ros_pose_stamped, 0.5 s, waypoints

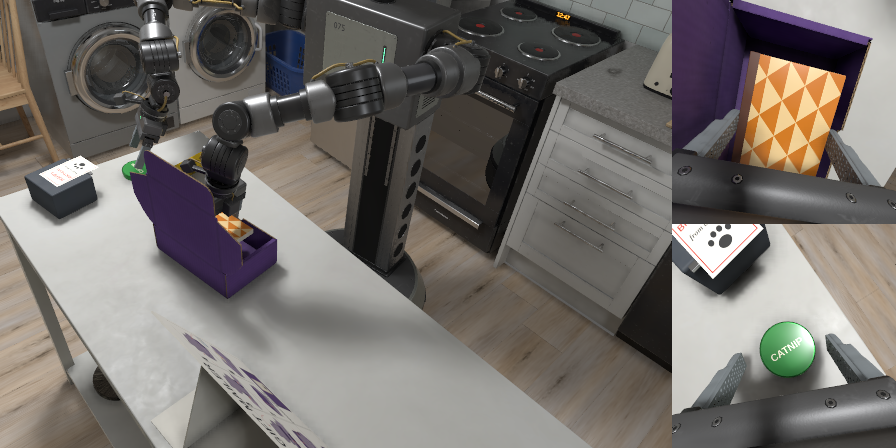R 551 -397 63, 38 -22 -90, -51 -86 0, 96. L 631 -2 92, 0 -21 -98, -100 1 0, 100. Camera 1252 735 918, -63 -42 -65, -61 79 8
right_pose: {position: {x: 0.5510, y: -0.3966, z: 0.0634}, orientation: {x: 0.940, y: -0.256, z: 0.218, w: 0.058}}
right_gripper: {position: 0.0961}
left_pose: {position: {x: 0.6311, y: -0.0020, z: 0.0921}, orientation: {x: 0.700, y: -0.706, z: 0.073, w: 0.075}}
left_gripper: {position: 0.0996}

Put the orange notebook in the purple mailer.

right_pose: {position: {x: 0.5507, y: -0.3963, z: 0.0638}, orientation: {x: 0.940, y: -0.257, z: 0.218, w: 0.058}}
left_pose: {position: {x: 0.6326, y: -0.0012, z: 0.0281}, orientation: {x: 0.700, y: -0.706, z: 0.075, w: 0.075}}
left_gripper: {position: 0.0926}
